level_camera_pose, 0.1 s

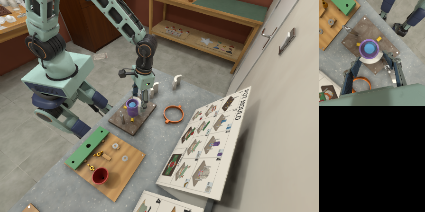R -67 553 448, -14 99 -8, -50 0 87, 78. Base. Camera 1482, 5 79 61, 100 -6 0
R483638362486599492450500587078 B500500500

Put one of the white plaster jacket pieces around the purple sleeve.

R483638362486599492450500587090
